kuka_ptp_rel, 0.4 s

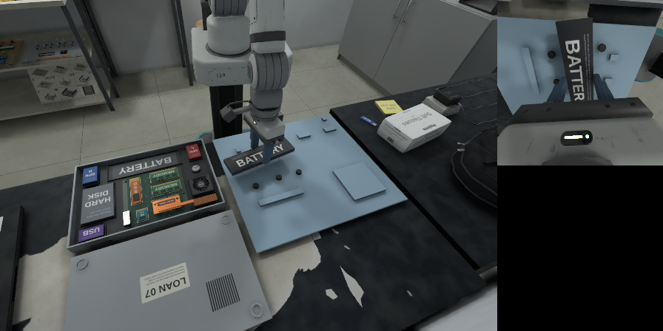R joints -4 34 121 0 24 75, 509 28 72, 1 0 -100, -95 -32 -1, 51. Torso joints 486. Base. Camera 942 -93 536, -64 13 -76, 17 99 3

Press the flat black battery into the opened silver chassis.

PTP_REL {A1 8.40, A2 -0.90, A3 1.48, A4 4.87, A5 -0.60, A6 -46.35}
GRIP(39.7)
